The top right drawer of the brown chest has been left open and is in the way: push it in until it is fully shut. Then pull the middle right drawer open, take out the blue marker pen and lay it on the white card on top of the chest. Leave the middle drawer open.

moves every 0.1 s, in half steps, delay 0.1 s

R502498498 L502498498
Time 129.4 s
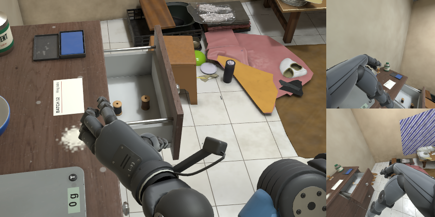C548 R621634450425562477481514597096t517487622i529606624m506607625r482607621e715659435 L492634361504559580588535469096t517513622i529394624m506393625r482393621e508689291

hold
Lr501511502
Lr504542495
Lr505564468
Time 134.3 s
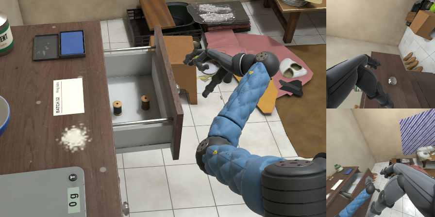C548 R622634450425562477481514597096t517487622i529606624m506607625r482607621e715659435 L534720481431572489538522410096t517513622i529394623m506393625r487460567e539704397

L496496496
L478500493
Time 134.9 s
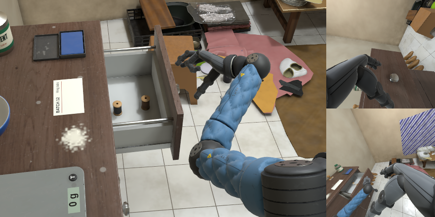C548 R622634450425562477481514597096t517487622i529606624m506607625r482607621e715659435 L527721480431572489538522410096t517513622i529394623m506393625r487460567e534705394

L421500485
L399500480
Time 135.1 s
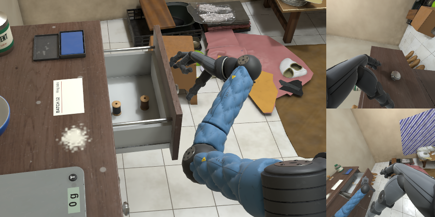C548 R622634450425562477481514597096t517487622i529606624m506607625r482607621e715659435 L521721479431572490537523410096t517513622i529394623m506394624r487460567e529705392

L393500479
L391500479m500498500
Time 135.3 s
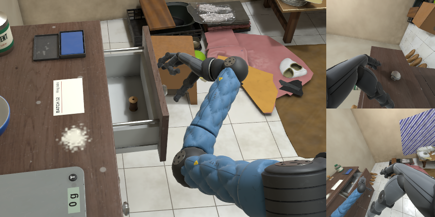C548 R622634450425562477481514597096t517487622i529606624m506607625r482607621e715659435 L511721477431571490537523410096t517513622i529394623m506394624r487460567e523704388

L391500479
L397500480
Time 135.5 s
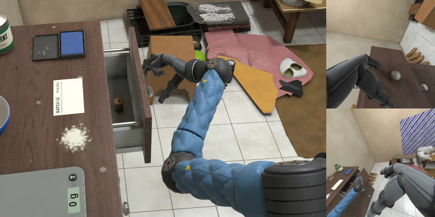C548 R622634450425562477481514597096t517487622i529606624m506607625r482607621e715659435 L500721475431572490537523410096t517513622i529394623m506394624r487460567e517703384

L405500480e459480477
L425498483
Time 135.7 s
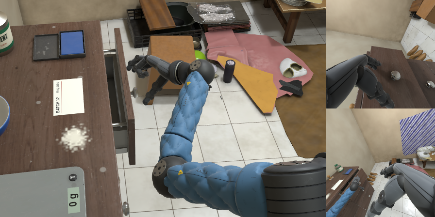C548 R622634450425562477481514597096t517487622i529606624m506607625r482607621e715659435 L489721473431571490537523410096t517513622i529394623m506393624r487460567e512702380

L441498486m500499501
L454498491
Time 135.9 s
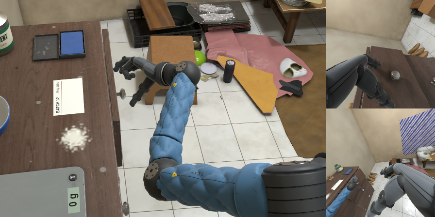C548 R622634450425562477481514597096t517487622i529606624m506607625r482607621e715659435 L480721472431572489537523410096t517513622i529394623m506392624r487460567e508700378

L462498492
L480498495
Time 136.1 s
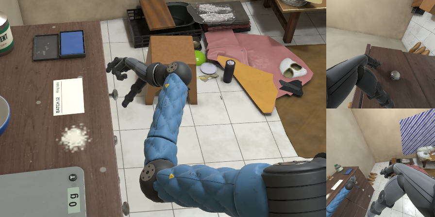C548 R622634450425562477481514597096t517487622i529606624m506607625r482607621e715659435 L475721471431572489537523410096t517513622i529394623m506392625r487460567e506699376

hold
Lm500500499
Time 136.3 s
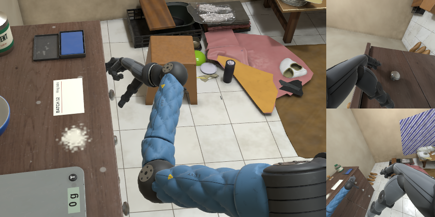C548 R622634450425562477481514597096t517487622i529606624m506607625r482607621e715659435 L474721471431572490537523410096t517513622i529394623m506393625r487460567e506699376

hold
L494498496t500497501i500502501m500503500
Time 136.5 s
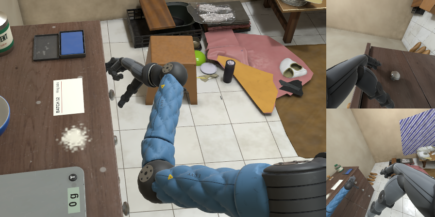C548 R622634450425562477481514597096t517487622i529606624m506607625r482607621e715659435 L474721471431572490536523410096t517513622i529394623m506393625r487460567e506699376

L512502499t500492501i499508501m500508500
L532510502502498500500t500488502i499511501m500514501
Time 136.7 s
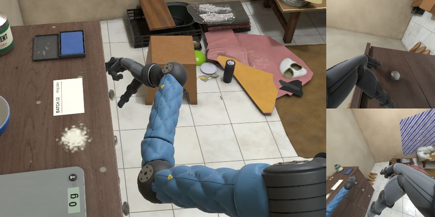C548 R622634450425562477481514597096t517487622i529606624m506607625r482607621e715659435 L474721471431572490536523410096t517513622i529394624m506393624r487460567e506699376

L550522507504504500500t500489501i499511500m500513500
L554532507506508500500t500488500i499511500m500513500
